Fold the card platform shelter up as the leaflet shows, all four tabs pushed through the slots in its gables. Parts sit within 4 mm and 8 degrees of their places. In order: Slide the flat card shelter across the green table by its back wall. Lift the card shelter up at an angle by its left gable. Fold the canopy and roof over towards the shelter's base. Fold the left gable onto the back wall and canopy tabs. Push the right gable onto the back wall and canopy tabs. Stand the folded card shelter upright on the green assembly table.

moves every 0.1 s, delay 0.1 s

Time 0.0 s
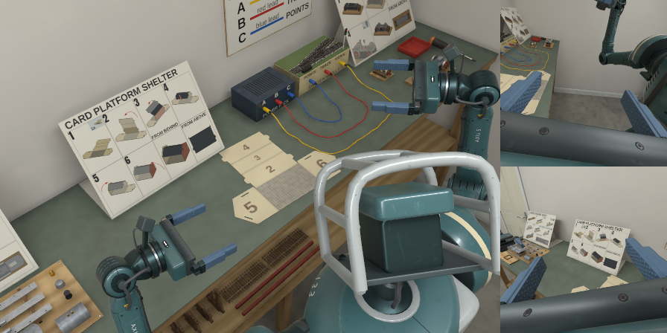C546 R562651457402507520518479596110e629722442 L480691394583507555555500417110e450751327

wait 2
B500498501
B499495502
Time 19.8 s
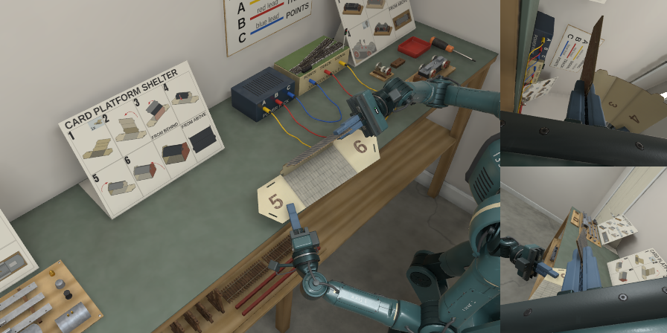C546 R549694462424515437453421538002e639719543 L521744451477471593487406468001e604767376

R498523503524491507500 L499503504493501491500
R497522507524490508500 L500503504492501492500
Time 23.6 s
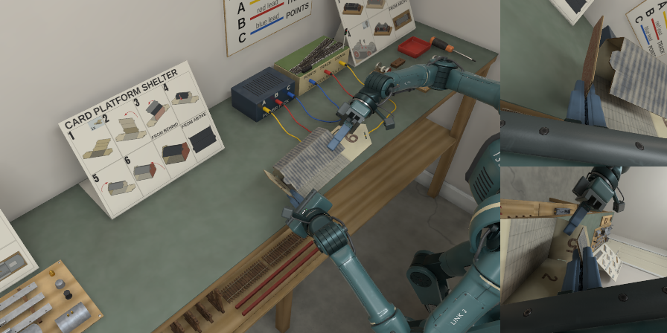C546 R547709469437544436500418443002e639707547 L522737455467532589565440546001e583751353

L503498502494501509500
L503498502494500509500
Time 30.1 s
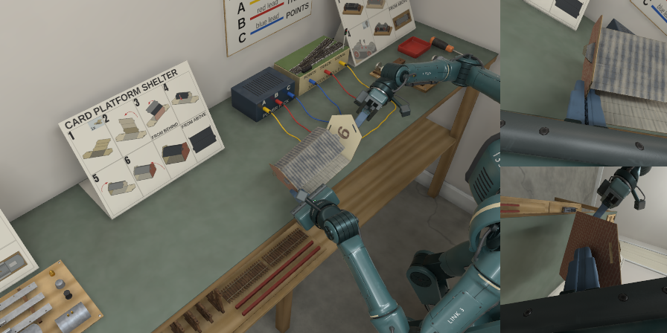C546 R560713487437544436501418443000e658711555 L524735456460537584577464553001e581750353

R486498494
R492499496
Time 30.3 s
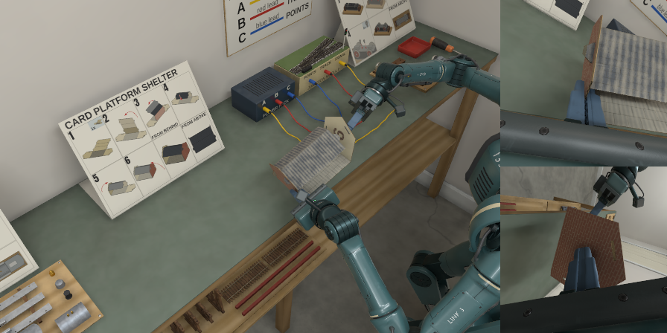C546 R556712485437544436501418443000e654710553 L524735456460537584577464553001e581750353

hold
hold
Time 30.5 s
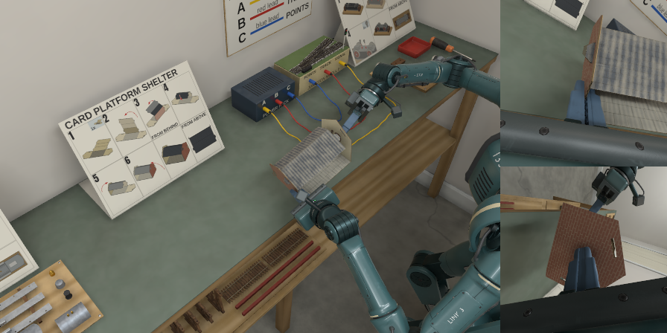C546 R555712484437544436501418443000e653710553 L524735456460537584577464553001e581750353

hold
R499500499
R497500498
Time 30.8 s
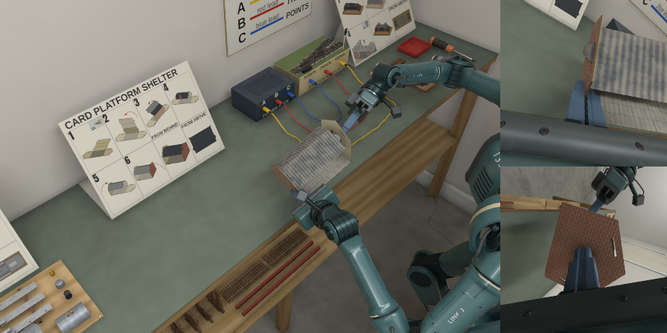C546 R555712484437544436501418443000e653710553 L524735456460537584577464553001e581750353

R495501497
R495501497
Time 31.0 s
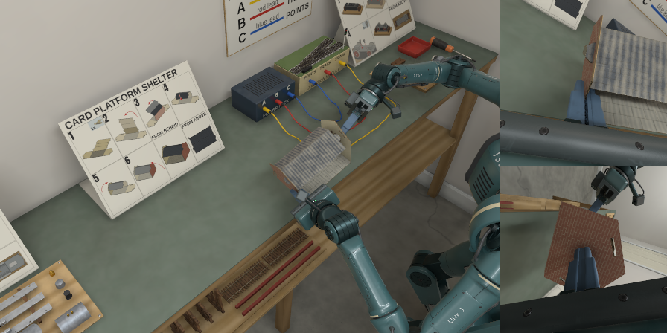C546 R554712484437544436501418443000e652711553 L524735456460537584577464553001e581750353

R495501497
R496501497
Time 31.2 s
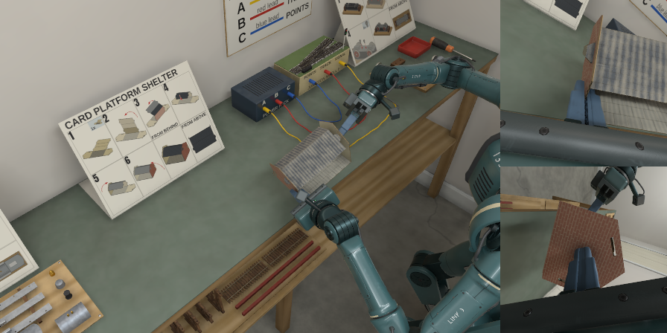C546 R553713483437544436501418443000e651711552 L524735456460537584577464553001e581750353

R496502497
R495502497
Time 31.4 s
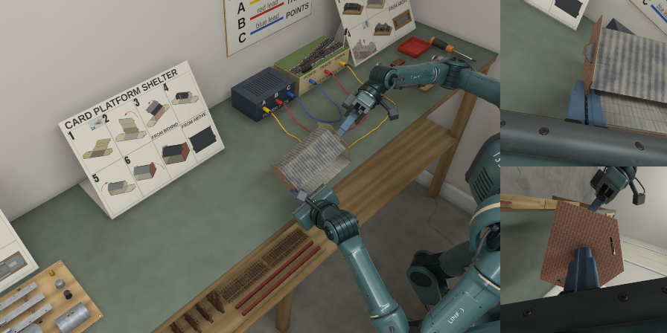C546 R553713482437544436501418443000e650711552 L524735456460537584577464553001e581750353

R495503497
R495503497
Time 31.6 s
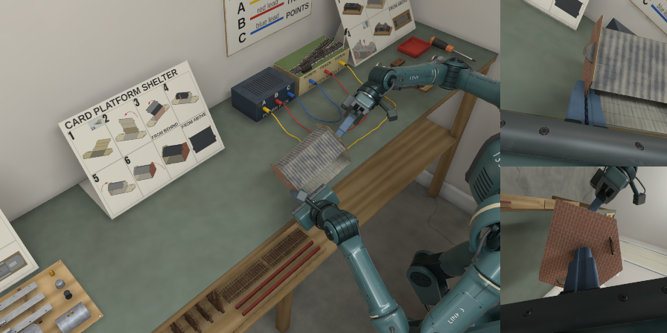C546 R552713482437544436501418443000e649711551 L524736456460537584577465553001e581750353

R496503497
R500500500 L500500500500500500500
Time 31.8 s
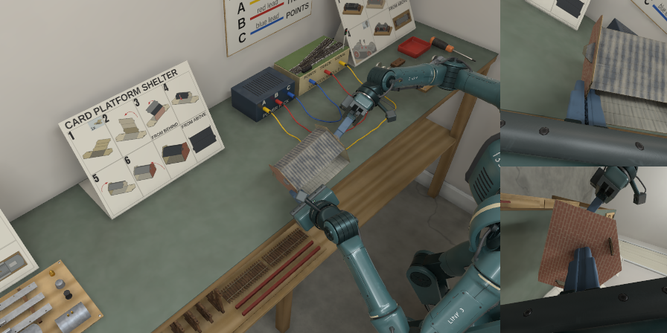C546 R551713482437544436501418443000e649711551 L523736456459537583577465554001e581750353

R502500500
hold
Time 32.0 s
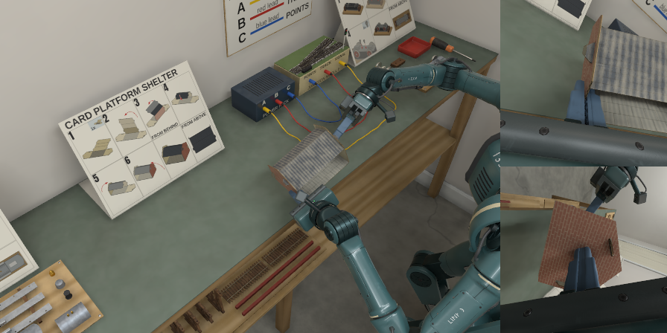C546 R551713482437544436501418443000e649711551 L523736456459538583576465554001e581750353

hold
hold
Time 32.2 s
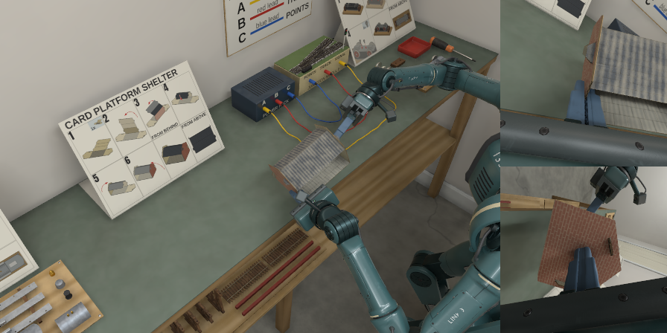C546 R551713482437544436501418443000e649711551 L523736456459537583577465554001e581750353

hold
R505497504
R510493509500500500513
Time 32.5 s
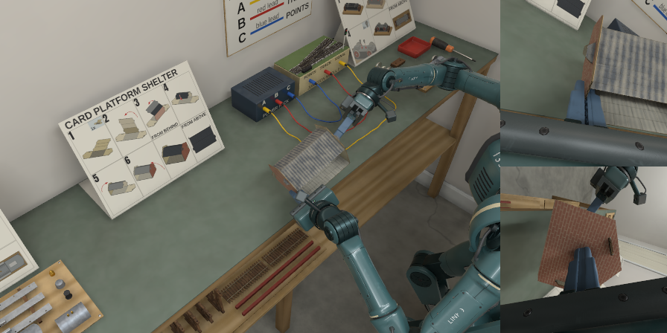C546 R551713482437544436501418443000e650711552 L523736456459537583577465554001e581750353

R517487517 L497502503499501502500
R521482522500500500528 L493505506498501505500
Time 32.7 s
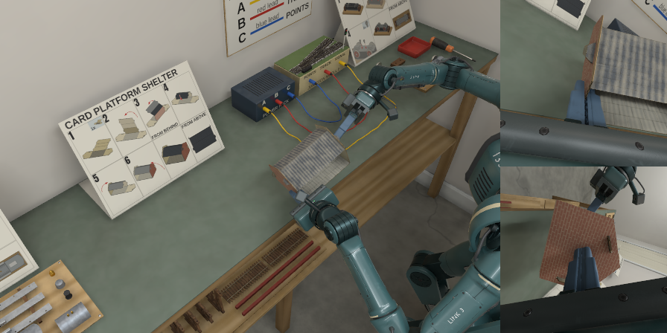C546 R554712484437544436501418443008e653710553 L523736456459537583577465553001e581750353

R523479524 L488509510497502509500
R523477522500500500519 L483512513495503511500
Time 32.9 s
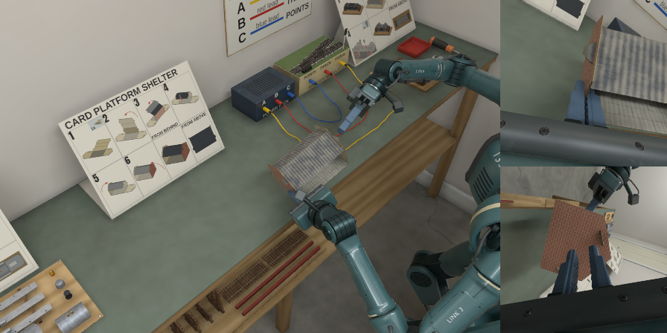C546 R559708489437544436501418443026e659708555 L522737457458537583579469553001e580750355

R521477521 L479514515494503514500
R518478518 L477515516494503515500
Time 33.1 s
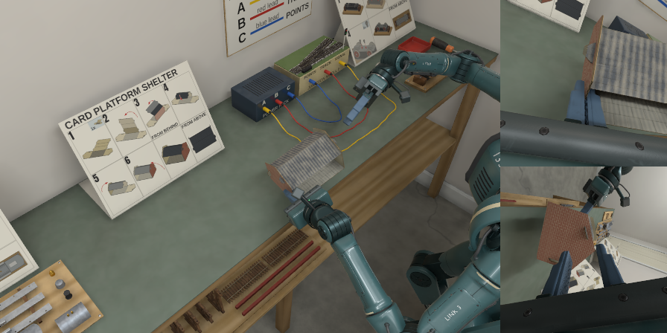C546 R564703494437544436501418443040e663706557 L518740460457537583583479552001e578749357

R514483514 L479517516495503514500
R509488509 L481517514495502511500
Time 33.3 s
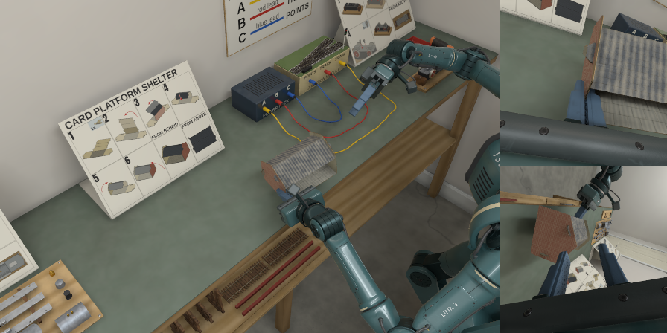C546 R567698497437544436501418443040e666705558 L513743464455536582586490551001e576749360

R504495504 L487517511497501507500
R501498501 L491516509498501504500
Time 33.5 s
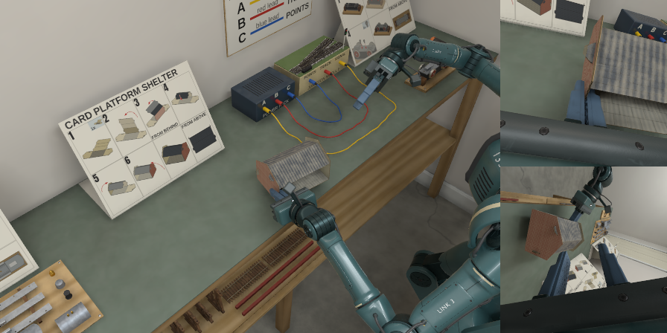C546 R569696499437544436501418443040e667704558 L509747467454535581587498550001e575749363

L494513505
L496508503
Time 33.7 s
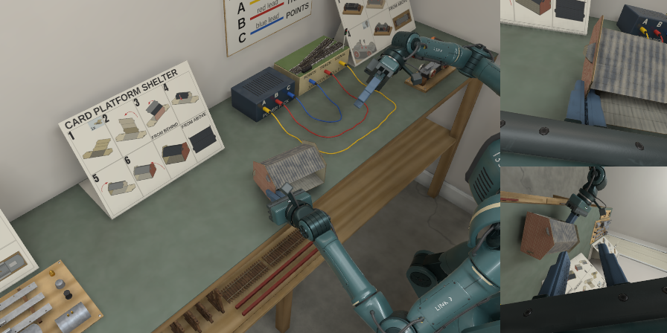C546 R569696499437544436501418443040e667704558 L508750468454535581587501549001e575749364

hold
L500501500
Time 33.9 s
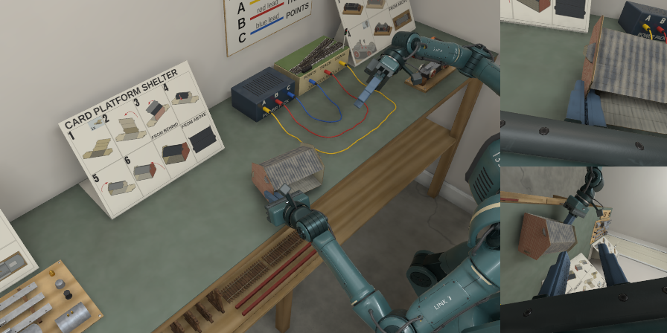C546 R569696499437544436501418443040e667704558 L507752469454535581587501549001e575749364

hold
hold
L500500500
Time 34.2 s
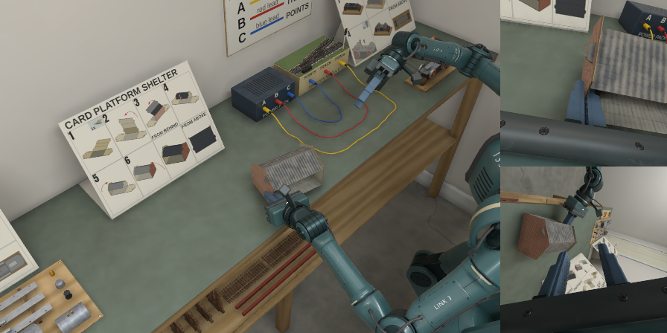C546 R569696499437544436501418443040e667704558 L507752469454535581587501549001e575749364

L500502500
L500505500
L500506500
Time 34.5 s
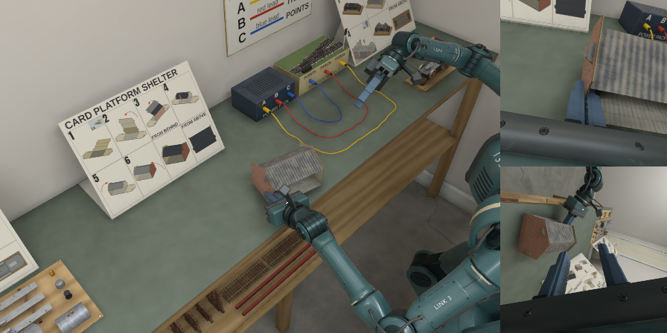C546 R569696499437544436501418443040e667704558 L507752469454535581587501549001e575749364

L500506500
L500506500
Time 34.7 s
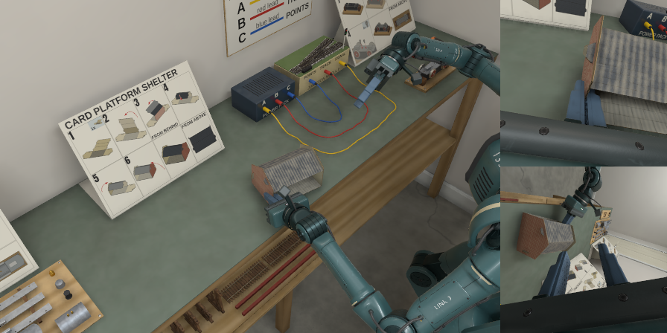C546 R569696499437544436501418443040e667704558 L507754469454535581587501549001e576750364

L500506500
L500500500
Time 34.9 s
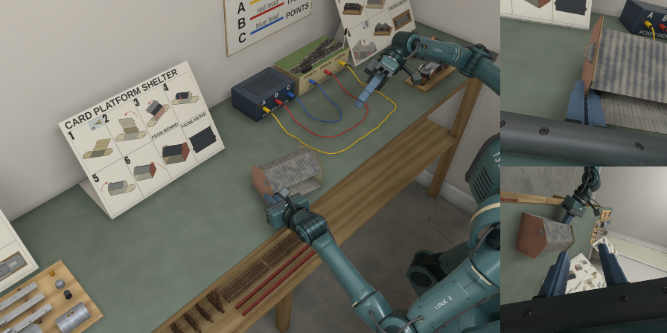C546 R569696499437544436501418443040e667704558 L507754469454534582587501549001e576750364

hold
hold
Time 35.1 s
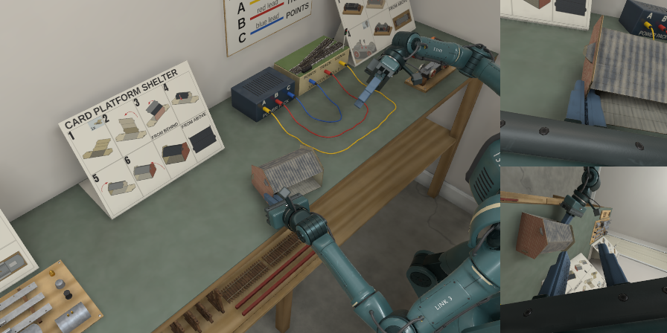C546 R569696499437544436501418443040e667704558 L507754469454535581587501549001e576750364

hold
hold
hold
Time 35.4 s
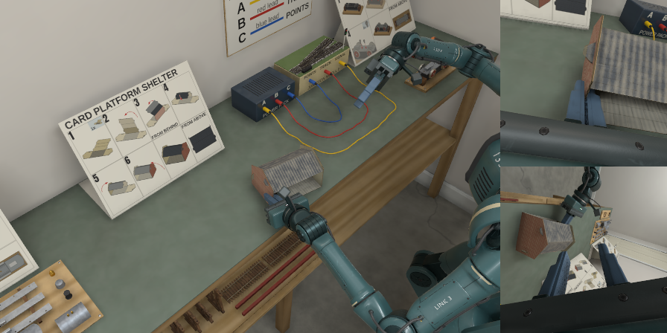C546 R569696499437544436501418443040e667704558 L507754469454535581587501549001e576750364

L500500500500500500524
hold
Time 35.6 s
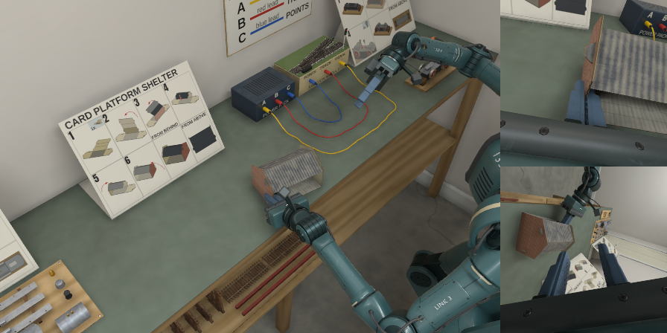C546 R569696499437544436501418443040e667704558 L507754469454535581587501549007e576750364

hold
hold
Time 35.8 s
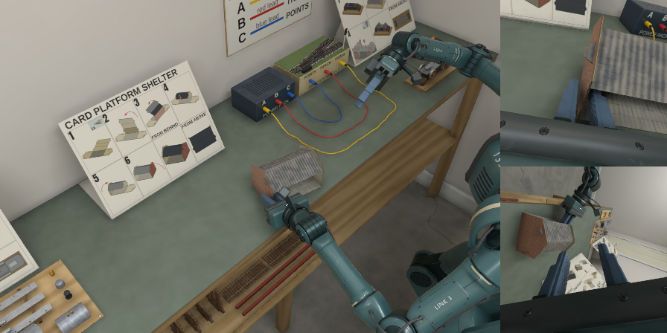C546 R569696499437544436501418443040e667704558 L507754469454535581587501549025e576750364

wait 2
L501499499
L502498496
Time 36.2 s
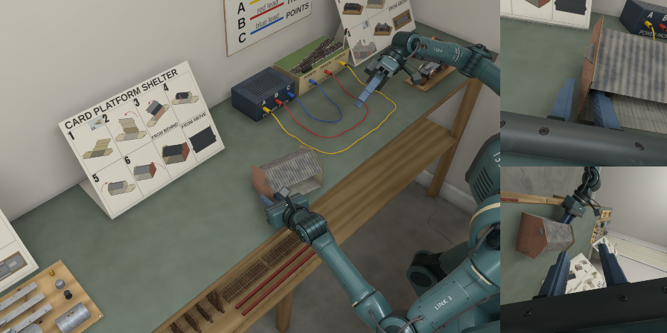C546 R569696499437544436501418443040e667704558 L507754469454535581587501549025e576750364

L505497491
L508494485
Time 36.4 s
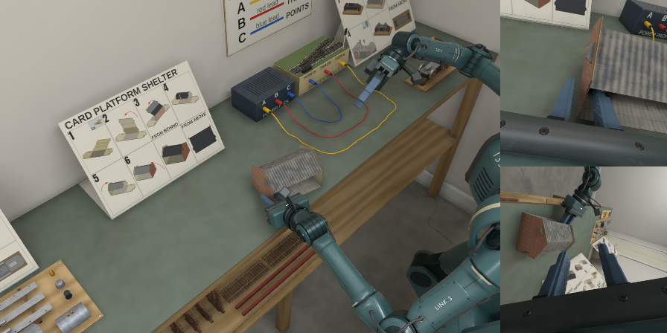C546 R569696499437544436501418443040e667704558 L507753467454535581587501549025e576750362

L511492480500500501510
L513490477
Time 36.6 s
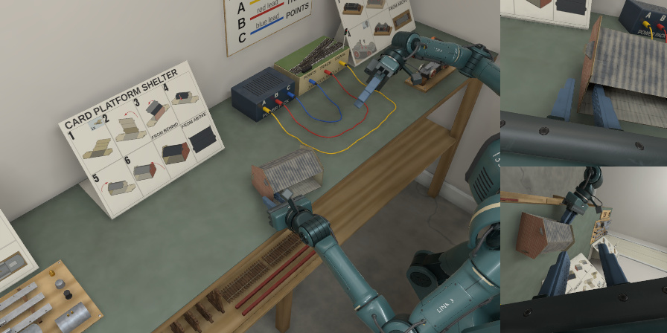C546 R569696499437544436501418443040e667704558 L509752464454535581587501549025e578749358

L515489474500500500515
L516488473
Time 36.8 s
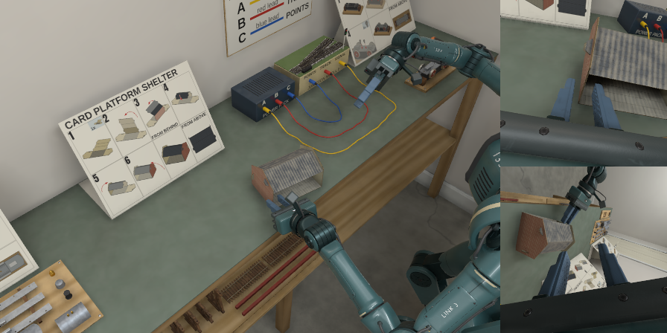C546 R569696499437544436501418443040e667704558 L512750459453535581587501549025e580748352

L515489473
L512491479
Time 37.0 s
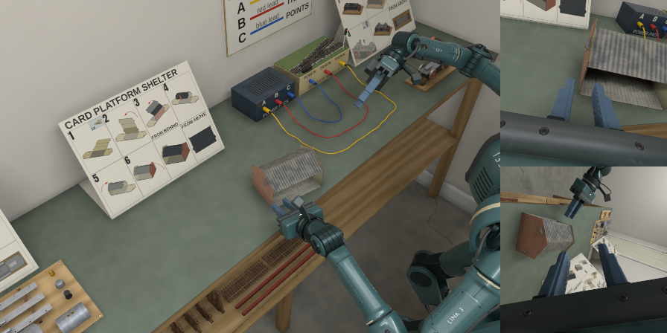C546 R569696499437544436501418443040e667704558 L516747453453535581587501550026e582746346

L508494487
L503497494
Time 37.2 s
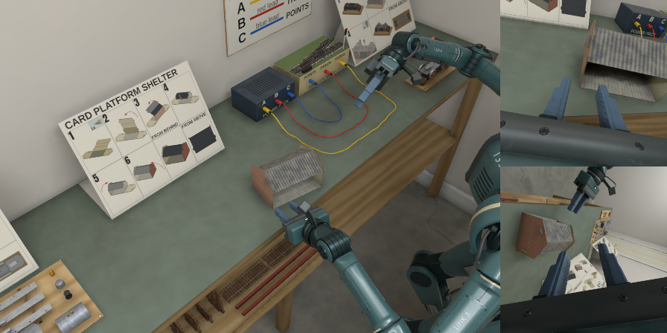C546 R569696499437544436501418443040e667704558 L518746449453535581587501550040e584745343

hold
hold
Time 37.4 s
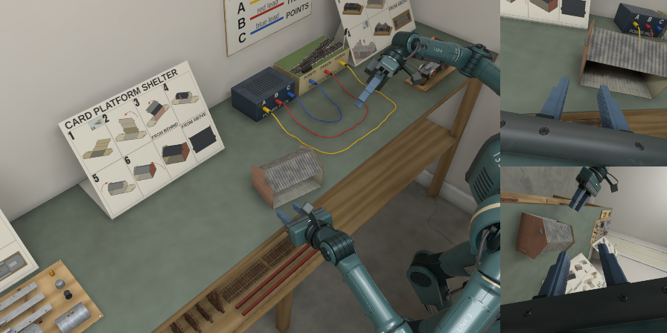C546 R569696499437544436501418443040e667704558 L519745448453535581587501549040e584745342

hold
hold
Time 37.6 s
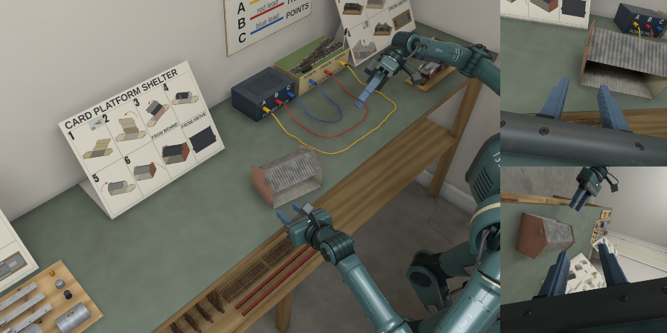C546 R569696499437544436501418443040e667704558 L519745448453535581587501549040e584745342

hold
hold
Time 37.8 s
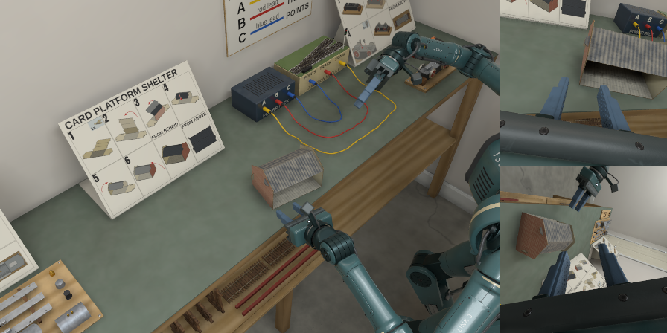C546 R569696499437544436501418443040e667704558 L519745448453535581587501549040e584745342

hold
hold
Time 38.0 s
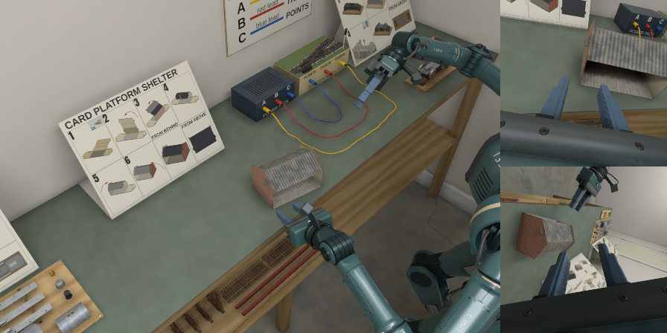C546 R569696499437544436501418443040e667704558 L519745448453535581587501549040e584745342

hold
hold
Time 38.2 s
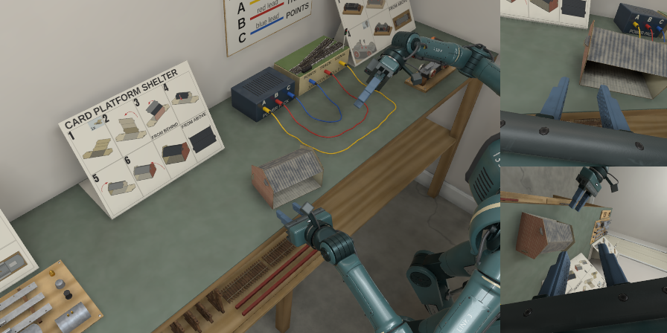C546 R569696499437544436501418443040e667704558 L519745448453535581587501549040e584745342

done
